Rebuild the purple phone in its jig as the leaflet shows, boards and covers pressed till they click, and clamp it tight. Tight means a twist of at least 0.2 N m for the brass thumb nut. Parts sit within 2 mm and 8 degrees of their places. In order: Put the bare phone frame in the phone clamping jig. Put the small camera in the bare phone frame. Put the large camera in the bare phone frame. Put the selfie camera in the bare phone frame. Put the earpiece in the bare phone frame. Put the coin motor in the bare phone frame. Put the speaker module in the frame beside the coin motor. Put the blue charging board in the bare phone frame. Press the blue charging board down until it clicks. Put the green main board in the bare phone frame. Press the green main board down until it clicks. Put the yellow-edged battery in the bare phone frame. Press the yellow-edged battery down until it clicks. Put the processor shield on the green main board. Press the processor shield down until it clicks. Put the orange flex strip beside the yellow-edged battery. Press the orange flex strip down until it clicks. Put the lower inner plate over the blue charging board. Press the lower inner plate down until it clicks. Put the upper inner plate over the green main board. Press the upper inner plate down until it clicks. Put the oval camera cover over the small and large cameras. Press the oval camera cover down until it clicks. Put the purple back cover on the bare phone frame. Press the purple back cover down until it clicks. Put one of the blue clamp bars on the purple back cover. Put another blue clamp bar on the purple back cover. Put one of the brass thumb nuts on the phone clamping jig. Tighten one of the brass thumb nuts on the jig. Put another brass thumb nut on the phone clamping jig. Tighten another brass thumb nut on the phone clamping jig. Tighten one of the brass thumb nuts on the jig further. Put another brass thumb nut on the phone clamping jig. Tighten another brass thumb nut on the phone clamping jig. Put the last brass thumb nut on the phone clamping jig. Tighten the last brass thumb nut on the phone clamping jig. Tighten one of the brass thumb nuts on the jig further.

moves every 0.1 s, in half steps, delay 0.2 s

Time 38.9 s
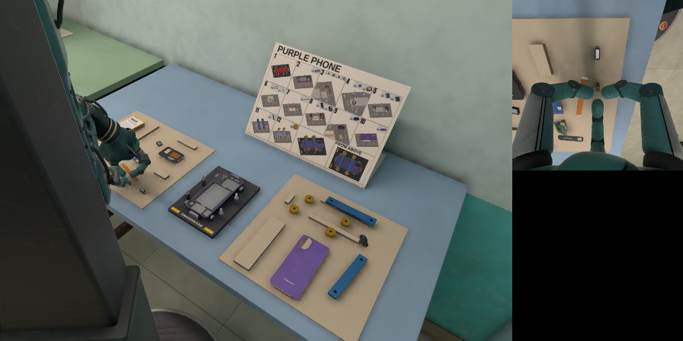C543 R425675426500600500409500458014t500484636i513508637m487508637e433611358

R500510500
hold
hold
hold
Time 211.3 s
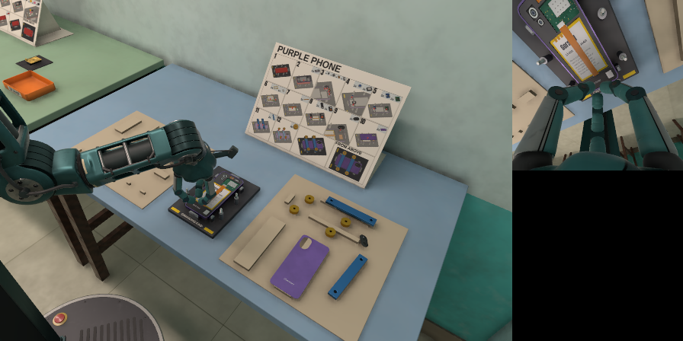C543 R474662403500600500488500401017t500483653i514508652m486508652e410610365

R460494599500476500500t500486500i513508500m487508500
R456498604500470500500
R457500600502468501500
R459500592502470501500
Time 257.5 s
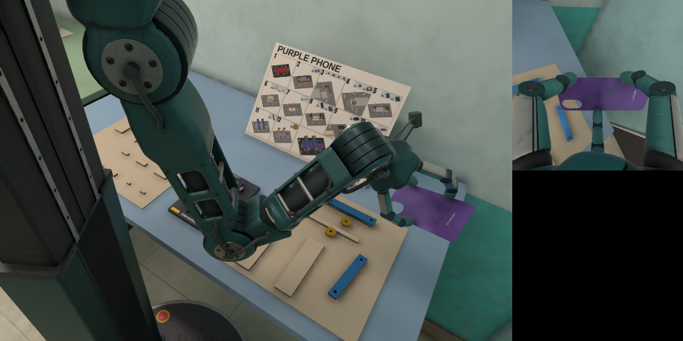C543 R587614367579561499513482402079t500455652i540523652m456526652e500625350

R485508577456448488500
R475516580457446492500
R472518579461450491500
R482512551477468494500
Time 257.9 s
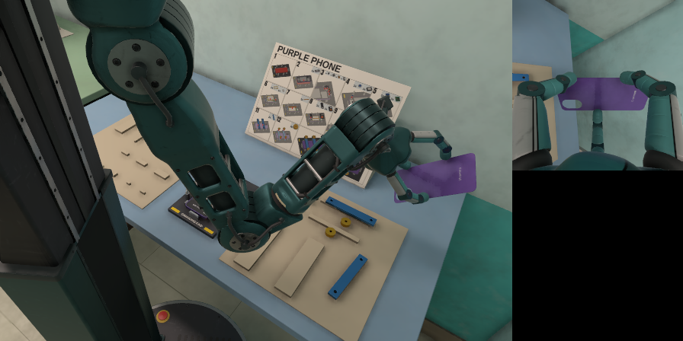C543 R586613381584552512542451424079t500455652i540523652m455526652e503624355

R493506519
R499502502499498502500
R501500498
hold
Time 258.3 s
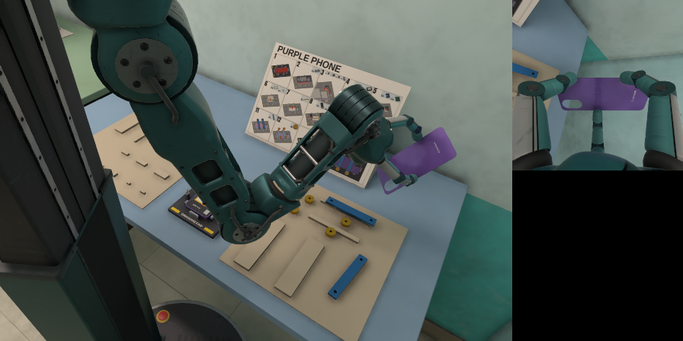C543 R583615390583552521553439441079t500455652i540523652m455526652e502624357

R502496501501500498500
R511478505503500488500
R518454509505498476500
R514426518504486462500
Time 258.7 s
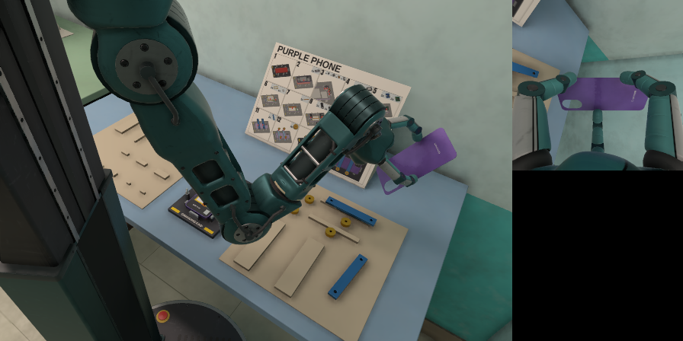C543 R583614390583551521552439441079t500455652i540523652m455526652e502624357

R503406526503474451500
R503396526504474443500
R508394523501476438500
R503408519488472439500
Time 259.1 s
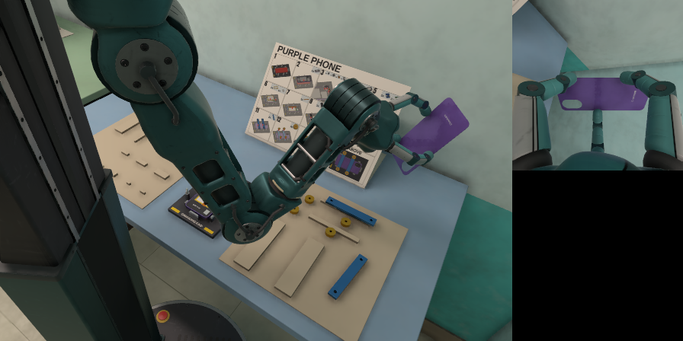C543 R586597395591524534540427444079t500455652i540523652m456526652e502624357

R492428521474466445500
R487452523464466450500
R487474525458468457500
R486504534450468469500
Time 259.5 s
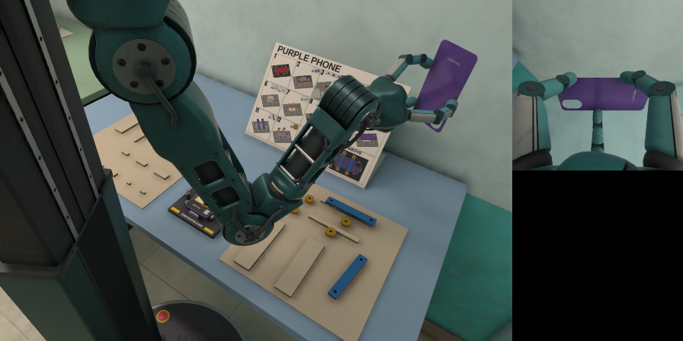C543 R585577401582490556514408463079t500455652i540523652m456526652e505623356

R486528542443466480500
R481546553441464488500
R483544547454472493500
R489524526477486500500
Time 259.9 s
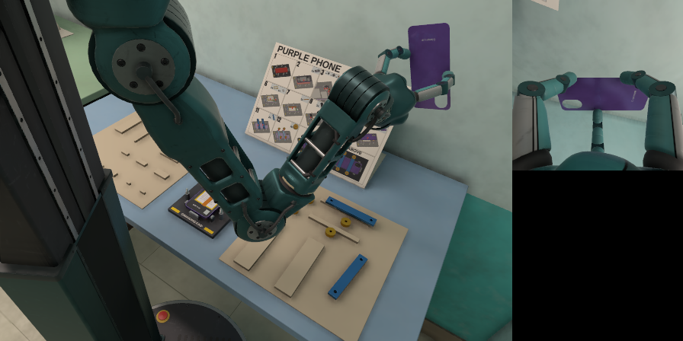C543 R582580408567499574501400497079t500455652i540523652m456526652e511620358

hold
hold
R501500498500500500500
hold
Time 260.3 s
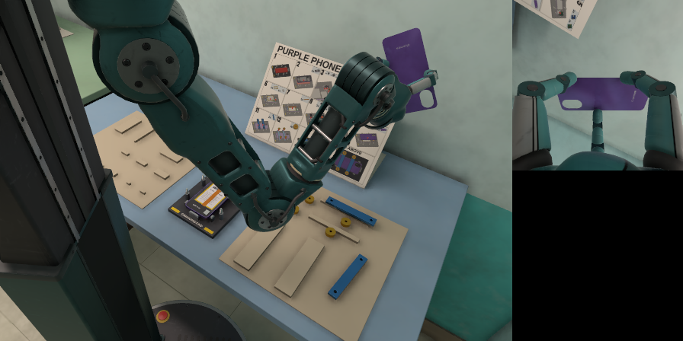C543 R579585413560510580500401513079t500455652i540523652m455526652e512619360

hold
R486518515494494498500
R469536531488488497500
R450554544483480495500
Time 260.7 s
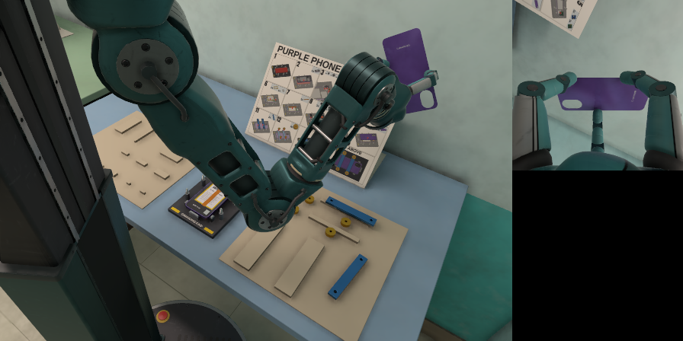C543 R579586413559510580499401513079t500455652i540523652m455526652e511619361

R436568551479474494500
R422578555476468491500
R412584554472464490500
R407584549470462487500
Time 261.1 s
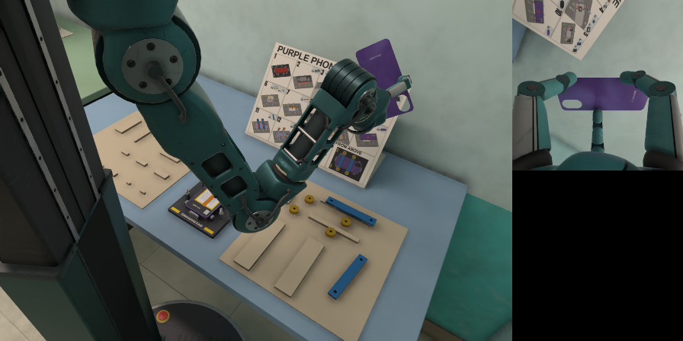C543 R567598423547519586492404525079t500455652i540523652m455526652e501624362

R405582542470460487500
R406578532471458486500
R406574525469458483500
R408570518469456483500
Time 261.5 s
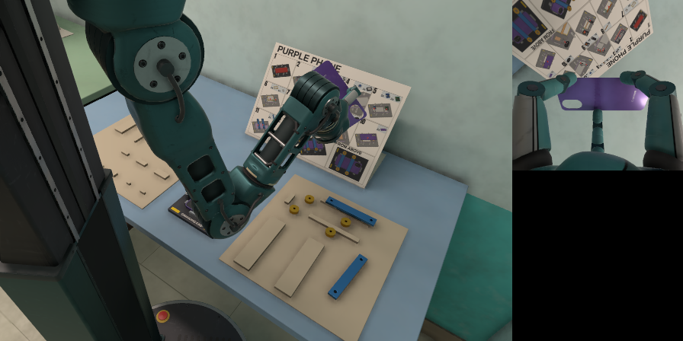C543 R547616433524535591474412540079t500455652i540523652m455526652e488627360

R409568512469456483500
R412566504470454481500
R416562497471454479500
R422554490471454479500
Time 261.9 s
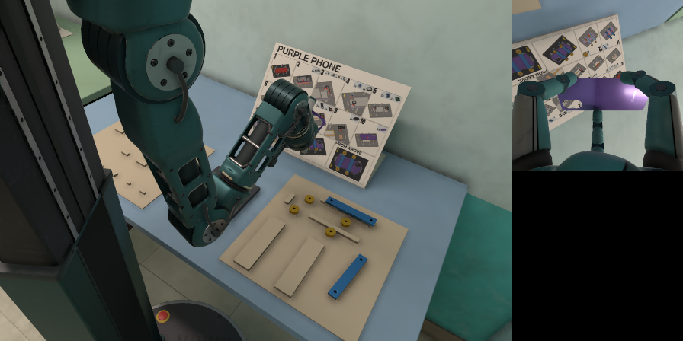C543 R527632436501553585449427546079t500455652i540523652m455526652e479629357

R425546487471452479500
R430544482471452477500
R436546478471450477500
R442546476471450477500
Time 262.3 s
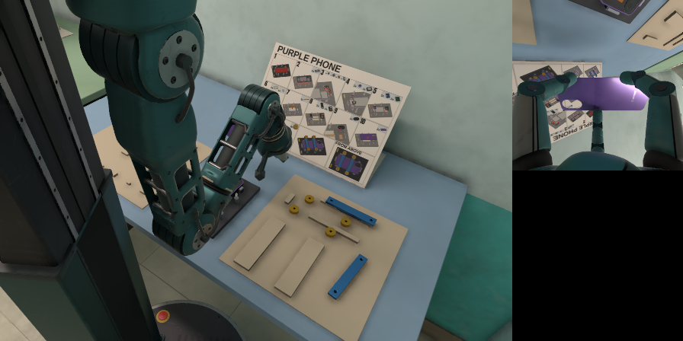C543 R510643433484571569424447537079t500455652i540523652m455526652e475629353

R447542473472450475500
R454538471472450475500
R461536470472450475500
R466530472472452473500
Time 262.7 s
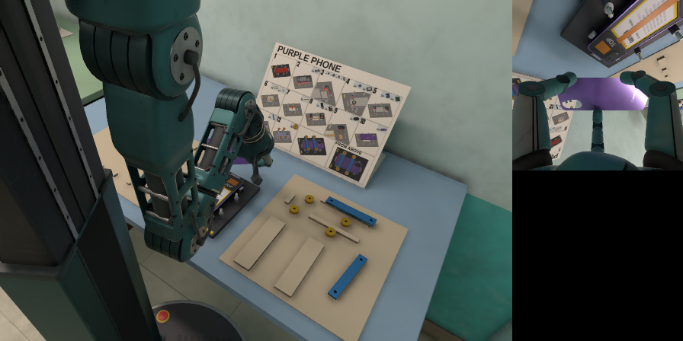C543 R498653427478586545406468515078t500455652i540523652m455526652e473629349

R471524471473452472500
R478520473474454474500
R486516477477460477500
R488510482481466480500
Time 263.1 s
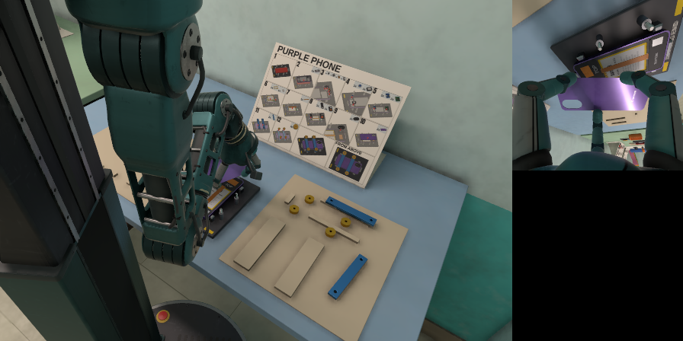C543 R491659420485597519402488485078t500455652i540523652m455526652e472629347

R492506485484470483500
R494506490487476486500
R496504493490484491500
R497502497495492496500
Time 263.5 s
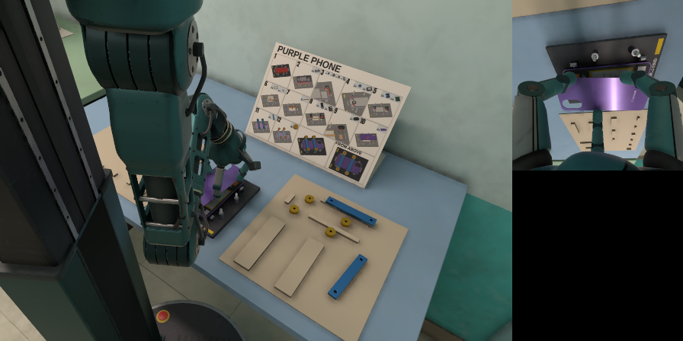C543 R490662415496600504407498462078t500455652i540523652m455526652e473629346

hold
hold
R502512499502500501500
R505524497504502501500
